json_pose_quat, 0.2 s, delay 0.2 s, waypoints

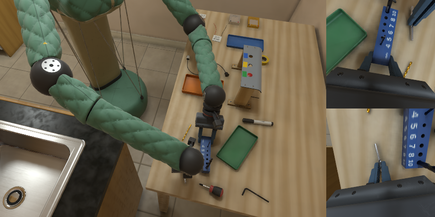R 999 -235 16, -14 13 -98, 67 74 0, 7. L 975 -81 19, 33 -41 -85, -77 -63 0, 42. Camera 1144 -479 895, -40 36 -84, 68 74 -1
{"right": {"position": [0.999, -0.235, 0.016], "rotation": [0.090, -0.356, -0.930, -0.035], "gripper": 0.007}, "left": {"position": [0.975, -0.081, 0.019], "rotation": [0.120, 0.869, -0.412, 0.248], "gripper": 0.042}}

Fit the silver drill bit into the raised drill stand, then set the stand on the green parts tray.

{"right": {"position": [0.999, -0.235, 0.066], "rotation": [-0.002, -0.350, -0.937, -0.010], "gripper": 0.000}, "left": {"position": [0.975, -0.081, 0.044], "rotation": [0.120, 0.869, -0.411, 0.248], "gripper": 0.032}}
